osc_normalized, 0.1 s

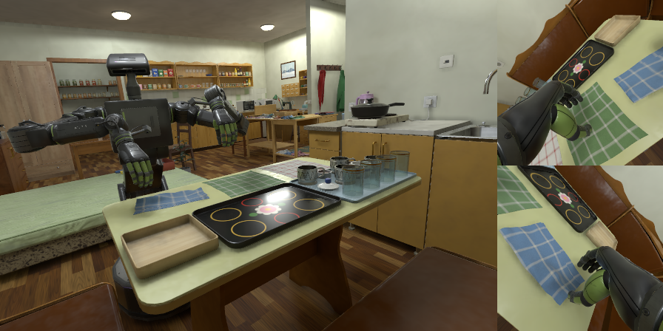R 505 -78 90, 1 -1 -100, 95 31 0, 54, tips 15 12 125, 21 81 126, 4 82 125, -12 82 122, -28 84 109. L 472 249 177, -1 0 -100, -100 8 1, 52, tips 15 -14 124, 21 -81 125, 4 -81 125, -13 -81 122, -28 -83 109. Base. Camera 1454 -180 328, -85 47 -23, 50 86 -7

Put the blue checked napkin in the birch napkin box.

[0.004, 0.028, -0.009, -0.002, 0.000, 0.093, -0.01, 0.000, 0.034, 0.000, 0.000, -0.016, 0.000, 0.000, -0.012, 0.000, 0.000, 0.000, 0.000, 0.000, 0.000, 0.000, 0.000, 0.000, 0.000, 0.000, 0.000, 0.000, -0.08, 0.000, 0.000, 0.000, 0.000, 0.000, 0.000, 0.000, 0.000, 0.000, 0.000, 0.000, 0.000, 0.000, 0.000, 0.000, 0.000, 0.000, 0.000]
